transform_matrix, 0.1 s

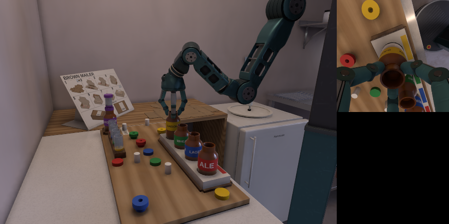R 361 309 1062, 0 -1 -100, -98 -17 0, 31, tips 0 -24 152, 19 11 152, -22 13 152. Base. Camera -162 963 1314, 62 -73 -28, -77 -64 0
matrix: 0.174 -0.985 -0.002 0.361 -0.985 -0.174 -0.009 0.309 0.008 0.003 -1.000 1.062; gripper: 0.031; thumb: 0.000 -0.024 0.152; index: 0.019 0.011 0.152; middle: -0.022 0.013 0.152
base: 0.000 0.000 0.000

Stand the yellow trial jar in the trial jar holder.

matrix: 0.174 -0.985 -0.002 0.360 -0.985 -0.174 -0.008 0.309 0.008 0.003 -1.000 1.057; gripper: 0.017; thumb: 0.000 -0.008 0.145; index: 0.002 0.000 0.142; middle: -0.004 0.001 0.142
